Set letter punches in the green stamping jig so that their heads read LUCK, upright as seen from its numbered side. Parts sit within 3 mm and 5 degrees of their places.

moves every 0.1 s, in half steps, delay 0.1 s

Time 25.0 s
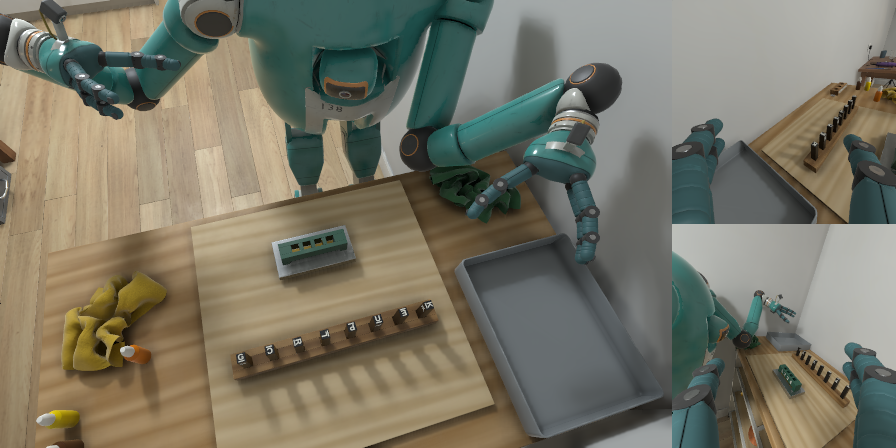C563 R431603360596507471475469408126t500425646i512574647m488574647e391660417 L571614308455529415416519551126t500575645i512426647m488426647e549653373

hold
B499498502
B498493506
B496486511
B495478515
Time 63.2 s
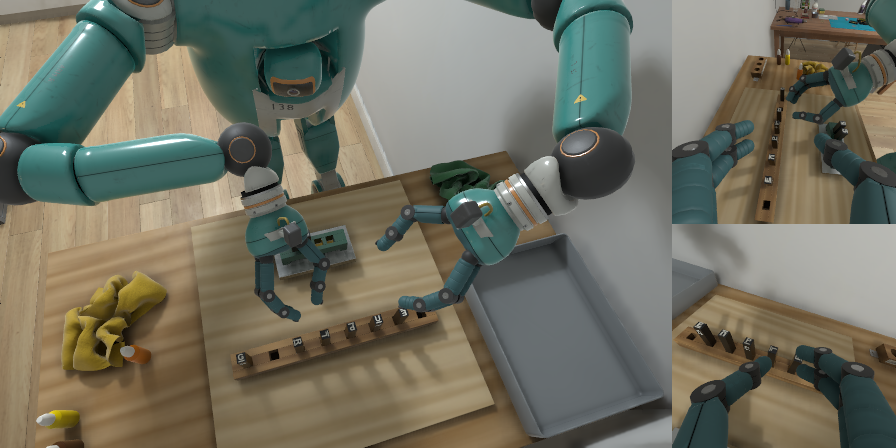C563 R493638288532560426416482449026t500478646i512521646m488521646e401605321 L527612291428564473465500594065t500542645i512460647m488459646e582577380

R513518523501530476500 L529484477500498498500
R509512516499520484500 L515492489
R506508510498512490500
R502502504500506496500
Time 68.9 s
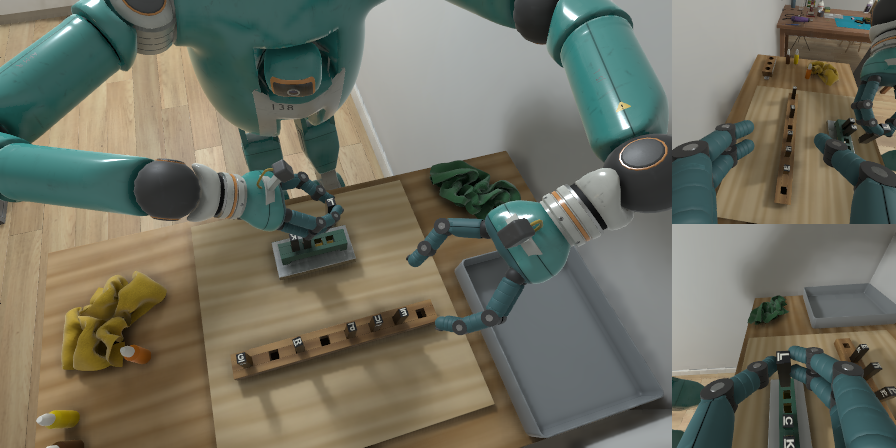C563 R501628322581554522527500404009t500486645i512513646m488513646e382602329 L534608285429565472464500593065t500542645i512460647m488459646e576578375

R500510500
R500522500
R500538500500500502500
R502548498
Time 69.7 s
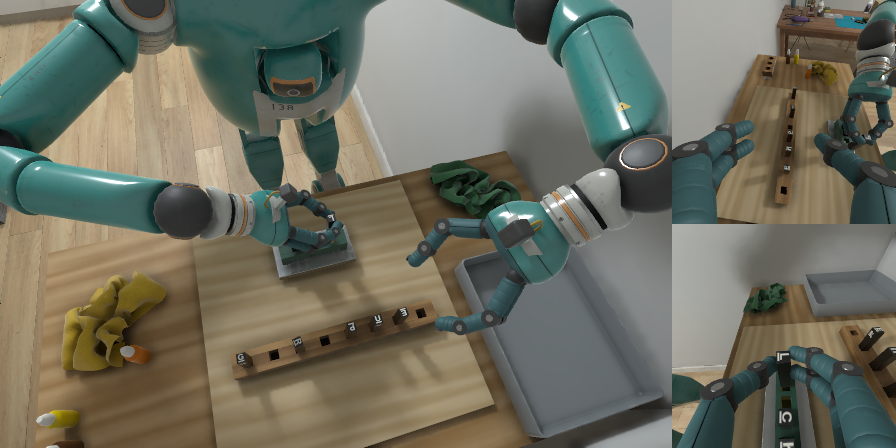C563 R502641322581555522527500404009t500486645i512513646m488513646e383608329 L534608285429565472464500593065t500542645i512460647m488459646e576578375

R500522500
R500520500
R500522500e500502500
R500520500e500502500
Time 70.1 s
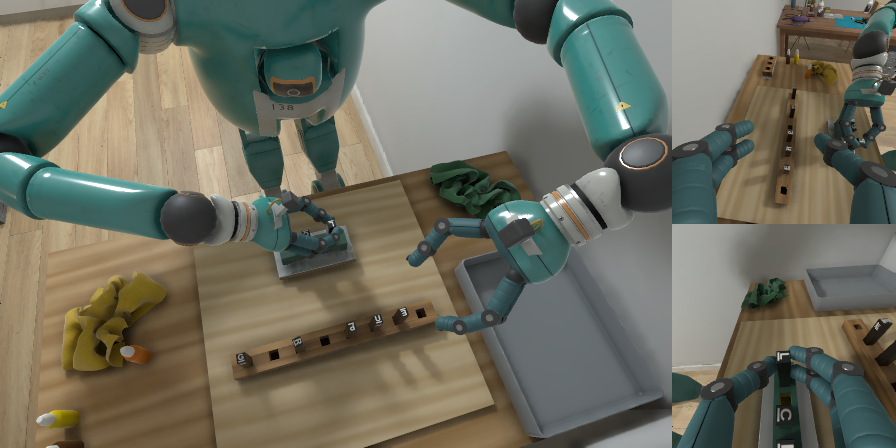C563 R502646322581555522527500404009t500486645i512513646m488513646e383611329 L534608285429565472464500593065t500542645i512460647m488459646e576578375

R500518500
R500516500
R500510500
hold
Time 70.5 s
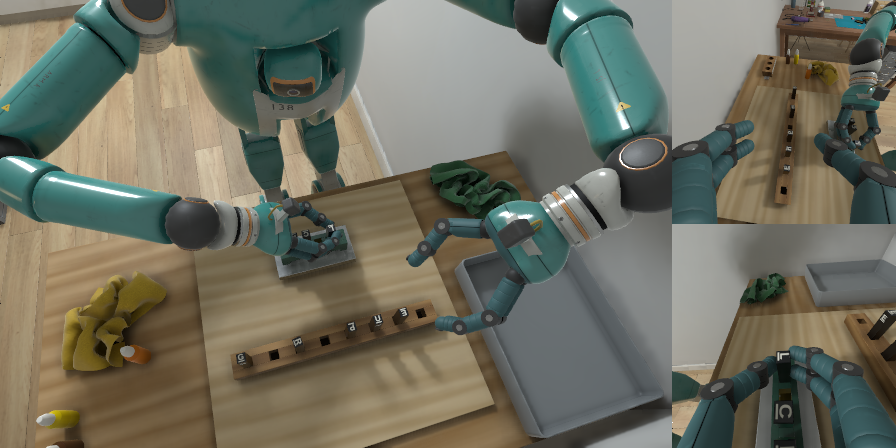C563 R502650322581555522527500404009t500486645i512513646m488513646e383612329 L534608285429565472464500593065t500542645i512460647m488459646e576578375

Ri500490496m500491497
hold
Rt500509496i500492497m500493497
R500500500t500503499i500497499m500498499
Rt500499500i500501500m500501500
Rt500498500i500502500m500502500
R500498500t500497500i500504500m500503500
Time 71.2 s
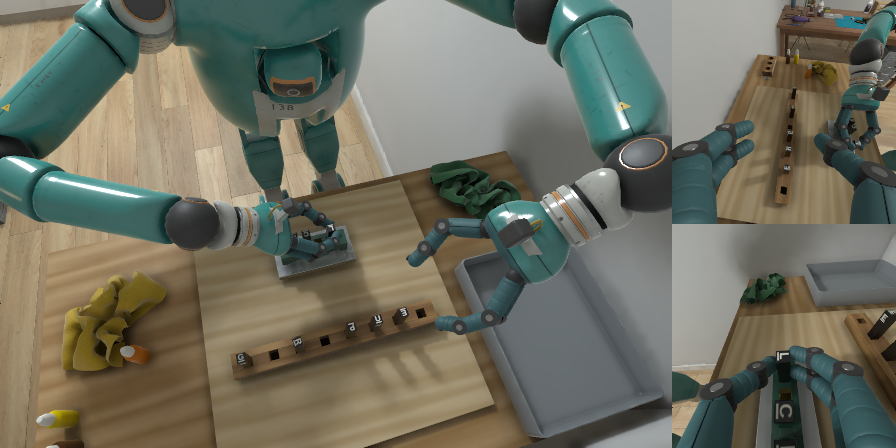C563 R502650322581555522527500404011t500485645i512513647m488513646e383612329 L534608285429565472464500593065t500542645i512460647m488459646e576578375

R498490500t500496500i500504500m500504500
R498480500t500494500i500506500m500506500
R494464498i500505500
R492450494m500504500
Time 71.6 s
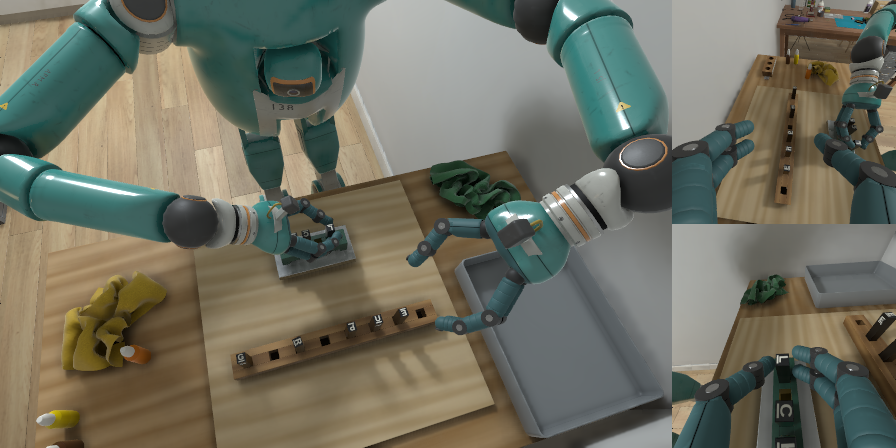C563 R501648322581555522526500404020t500481645i512518647m488517646e383611329 L534608285429565472464500593065t500542645i512460647m488459646e576578375

R497440470
R505442440
R514464413500498498500
R521492397
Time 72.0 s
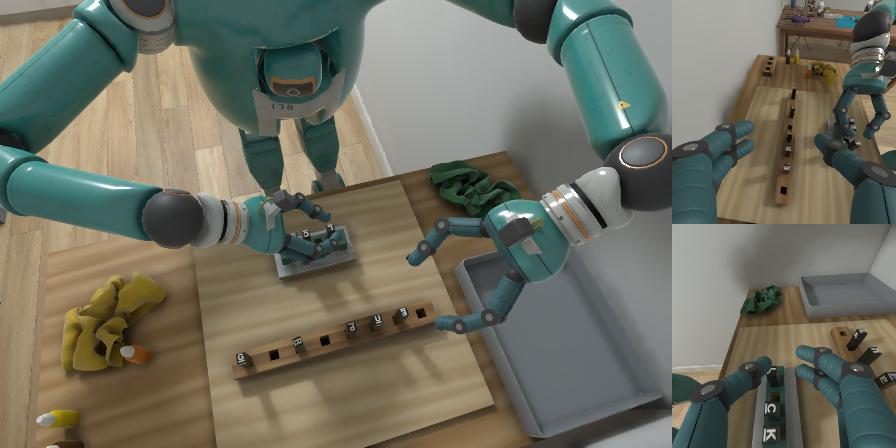C563 R501636315581555522526500404026t500478645i512521647m488521647e384607328 L534607285429565472464500593065t500542645i512460647m488459646e576578375

R523516393e565520473
R523526395500500498500e571520475
R520530407e569520479
R516528423
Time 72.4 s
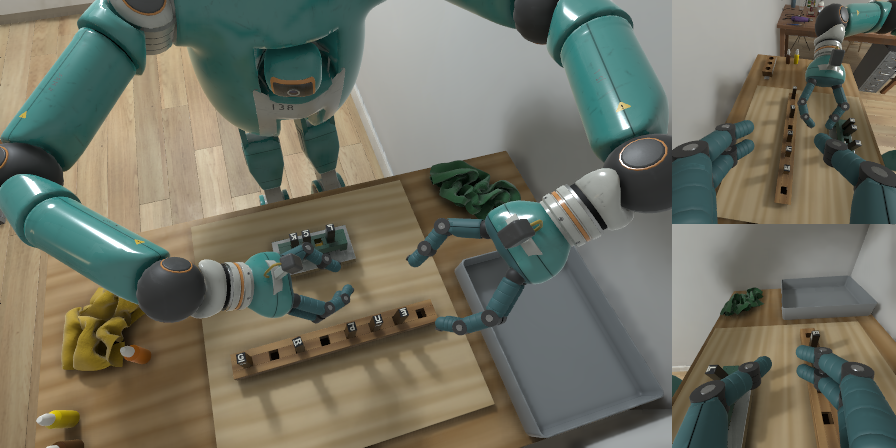C563 R505637292581554524528500404026t500478645i512521647m488521647e398611322 L534608285429565472464500593065t500542645i512460647m488459646e576578375

R510522446500500500500
R505512468
R503506484
hold
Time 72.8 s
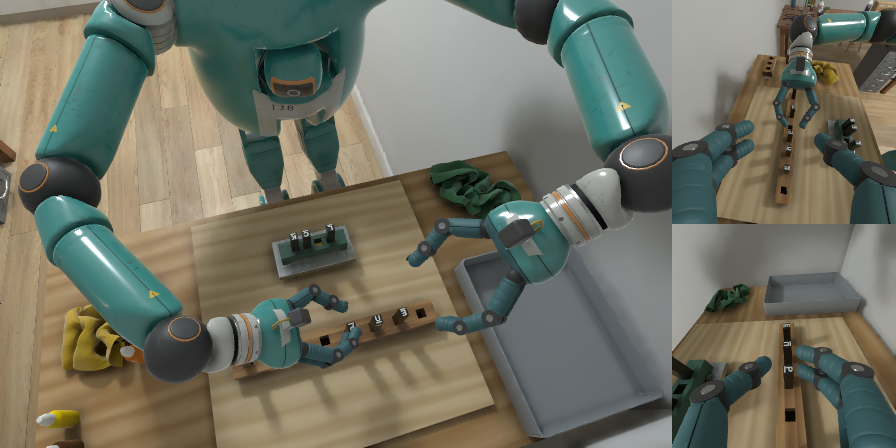C563 R508642280581553525529500404026t500478645i512521647m488521647e409614320 L534608285429565472464500593065t500542645i512460647m488459646e576578375

R500502500500502500500
R500500500
hold
Re502510502
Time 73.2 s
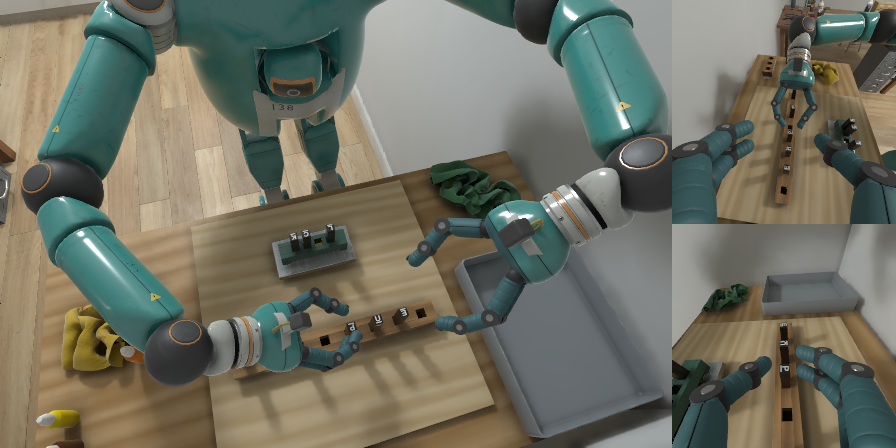C563 R508642279581553524528500404026t500478645i512521647m488521647e409614320 L534608285429565472464500593065t500542645i512460647m488459646e576578375

Re504522504
Re508528504
Re508524504
hold
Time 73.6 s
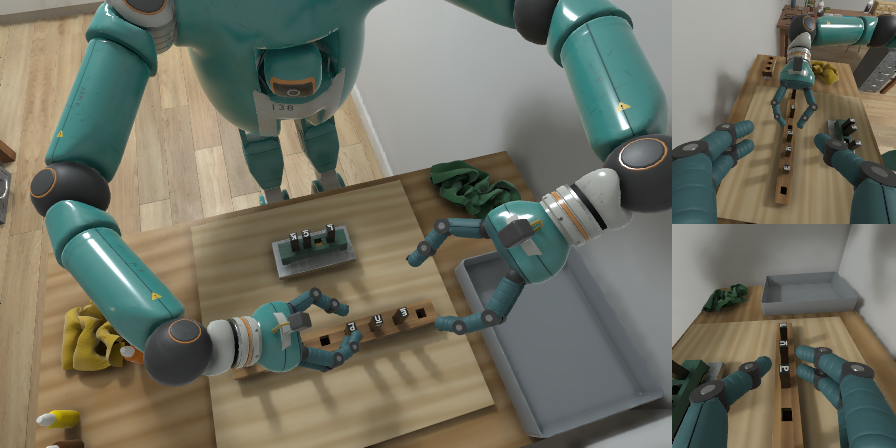C563 R508642279581553524528500404026t500478645i512521647m488521647e410618320 L534608285429565472464500593065t500542645i512460647m488459646e576578375

hold
hold
R510502502t500501500i500499500m500499500
R524506507t500506499i500496499m500496499
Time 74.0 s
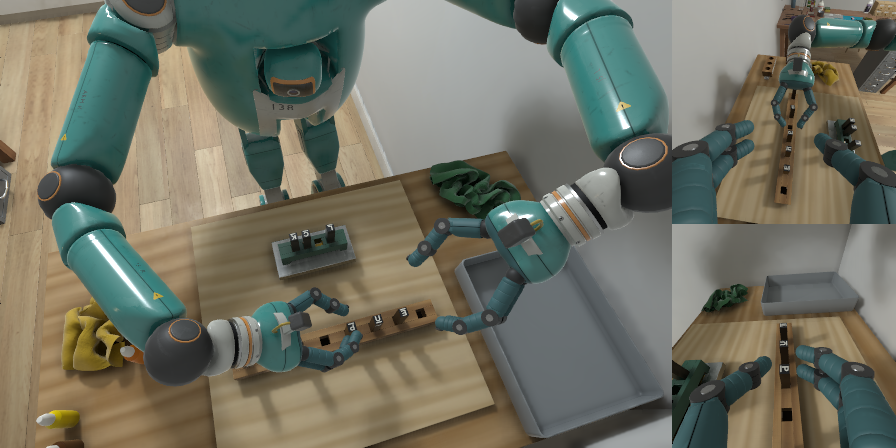C563 R508642280581553524528500404026t500478645i512521647m488521647e411620321 L534608285429565472464500593065t500542645i512460647m488459646e576578375

R540510512t500502500i500498500m500498500
R549516516498502500500t500507498i500495499m500495499
R547526516t500498500i500501500m500501500
R536538512t500498501
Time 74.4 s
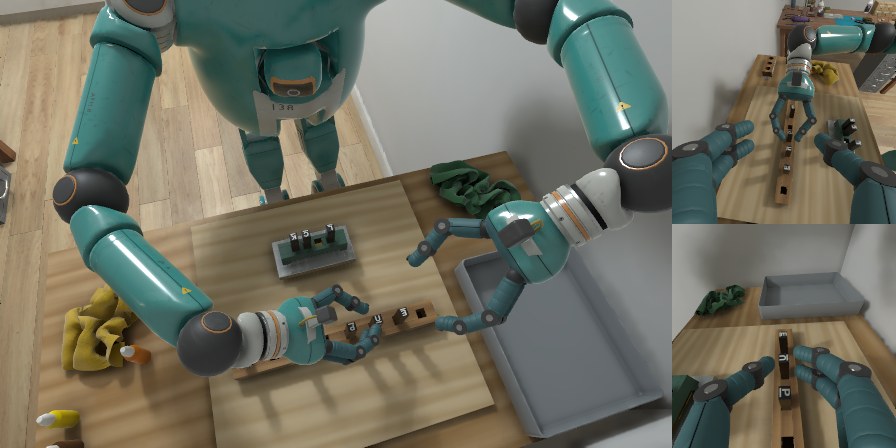C563 R516645282581553523527500404020t500482645i512518646m488519646e415621320 L534608285429565472464500593065t500542645i512460647m488459646e576578375

R520538505m500502501
R506530502
R500522500
R500516500
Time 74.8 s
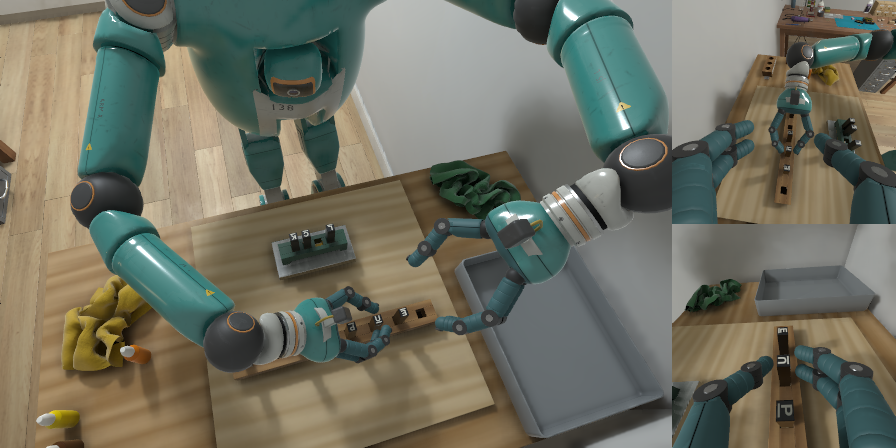C563 R521653283581554523527500404023t500480646i512520646m488520647e419625321 L534608285429565472464500593065t500542645i512460647m488459646e576578375

R500510500
hold
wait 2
Rt500506500i500496501m500494500
hold
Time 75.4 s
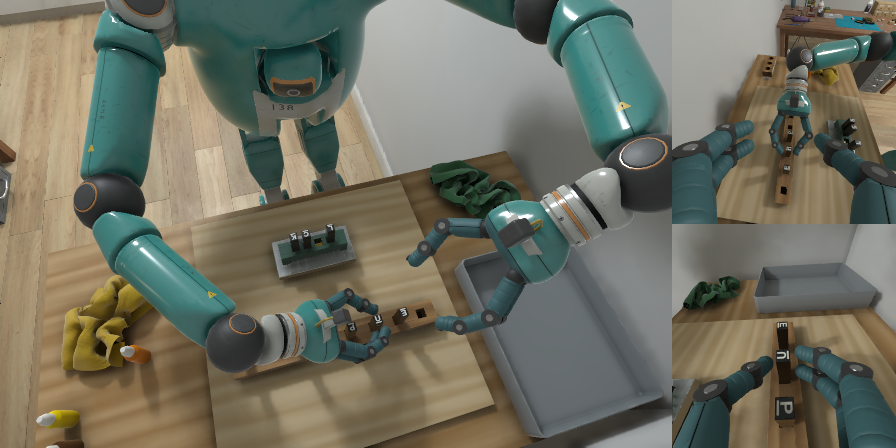C563 R521655283581554523527500404023t500480646i512520646m488520647e419626321 L534608285429565472464500593065t500542645i512460647m488459646e576578375

Rt500506500i500495500m500494500
Rt500506500i500494500m500494500
Rt500506500i500494500m500494500
Rt500502499i500499499m500498499
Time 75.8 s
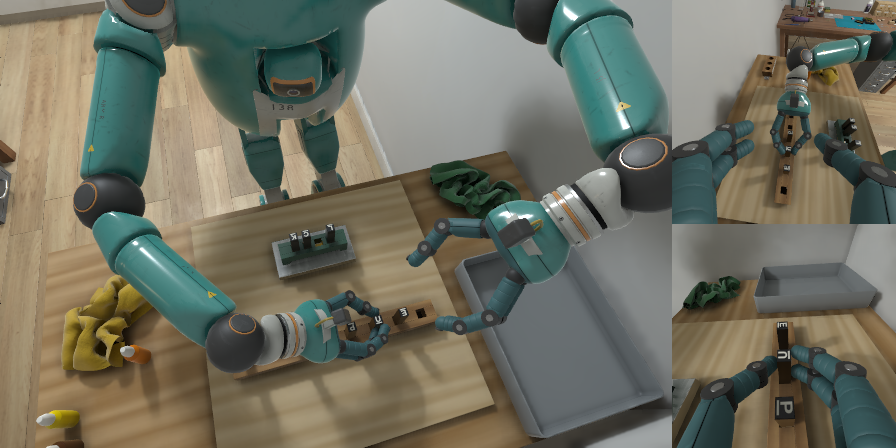C563 R521654283581554523527500404012t500486646i512515647m488514647e419626321 L534608285429565472464500593065t500542645i512460647m488459646e576578375

Rt500506497i500496498m500495498
Rt500511494i500492496m500491496
Rt500515493i500490496m500489495
Ri500490496
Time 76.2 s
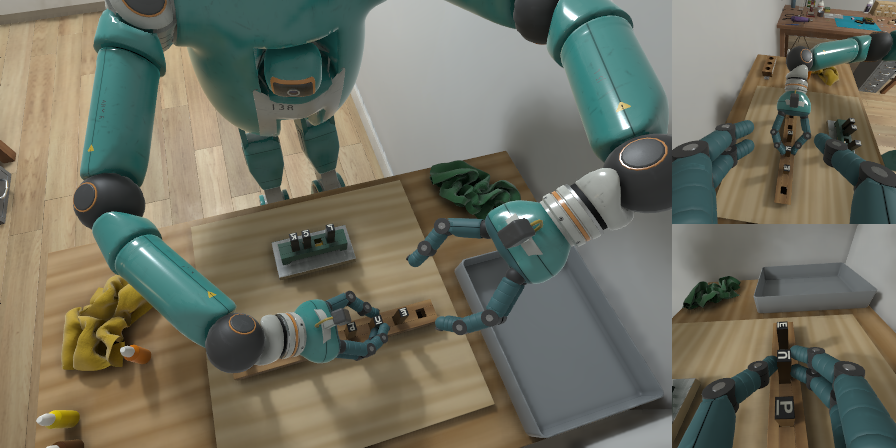C563 R521654283581554523527500404010t500487646i512514647m488513647e419626321 L534608285429565472464500593065t500542645i512460647m488459646e576578375

R500494500m500488495
R500484500i500490496
R500470500
R500458500500502500500
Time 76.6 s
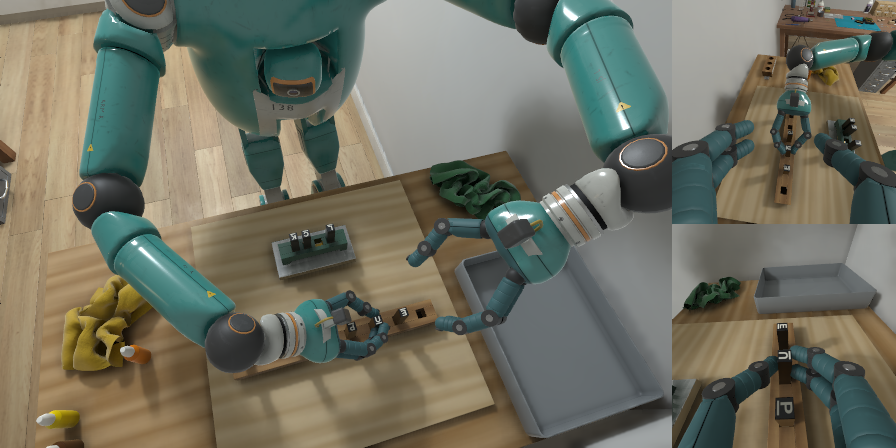C563 R521653283581554523527500404009t500487645i512514646m488513647e419625321 L534608285429565472464500593065t500542645i512460647m488459646e576578375

R500454502500514500500
R500456502500532500500
R498462506502544500500
R496466510502546500500e438454501
